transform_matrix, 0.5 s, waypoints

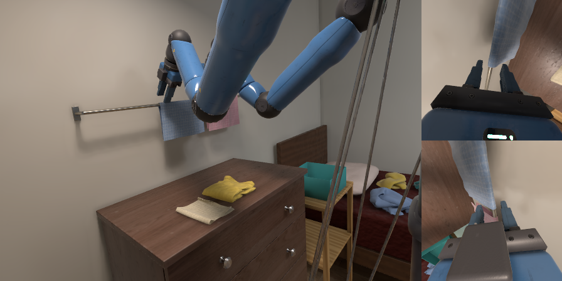R 703 -205 583, 62 0 -78, 78 0 62, 40. L 706 -4 582, 62 0 -79, -79 1 -62, 40. Base. Camera -98 546 558, 70 -69 -18, -71 -70 -10
right matrix: 0.001 0.784 0.621 0.703 1.000 -0.001 0.000 -0.205 0.000 0.621 -0.784 0.583; gripper: 0.040
left matrix: -0.007 -0.786 0.618 0.706 -1.000 0.008 -0.001 -0.004 -0.004 -0.618 -0.786 0.582; gripper: 0.040
base: 0.000 0.000 0.000

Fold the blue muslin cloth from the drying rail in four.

right matrix: 0.003 0.789 0.615 0.707 1.000 -0.001 -0.002 -0.205 -0.001 0.615 -0.789 0.581
left matrix: -0.007 -0.793 0.609 0.710 -1.000 0.005 -0.006 -0.005 0.002 -0.609 -0.793 0.581
